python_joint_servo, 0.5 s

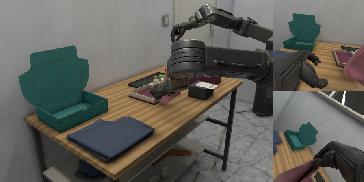R joints 100 35 -77 107 59 -69 54, 573 -34 1166, 32 13 -94, 87 36 34, 0, tips 12 33 106, 20 44 106, 5 42 107, -9 36 47, -18 35 43. L joints -67 126 42 124 13 -35 155, 531 144 950, 24 -67 -70, -94 -34 0, 50, tips 13 -8 105, 20 -71 105, 5 -71 105, -8 -34 56, -17 -33 50. Torso joints 700. Base. Camera -21 1033 1376, 58 -73 -36, -79 -61 -3
right.servo_j([1.754, 0.619, -1.342, 1.861, 1.035, -1.203, 0.936])
right.gripper.move(0.000)
right.move_thumb(0.012, 0.033, 0.106)
right.move_index(0.020, 0.044, 0.106)
right.move_middle(0.005, 0.042, 0.107)
right.move_ring(-0.009, 0.036, 0.047)
right.move_little(-0.018, 0.035, 0.043)
left.servo_j([-1.161, 2.192, 0.741, 2.156, 0.223, -0.610, 2.707])
left.gripper.move(0.050)
left.move_thumb(0.013, -0.008, 0.105)
left.move_index(0.020, -0.071, 0.105)
left.move_middle(0.005, -0.071, 0.105)
left.move_ring(-0.008, -0.034, 0.056)
left.move_little(-0.017, -0.033, 0.050)
torso.move(0.700)
base.move(0.000, 0.000, 0.000)

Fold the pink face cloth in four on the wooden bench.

right.move_thumb(0.015, 0.059, 0.096)
right.move_index(0.017, 0.033, 0.101)
right.move_middle(0.004, 0.029, 0.100)
left.move_thumb(0.013, -0.007, 0.105)
left.move_ring(-0.008, -0.034, 0.055)
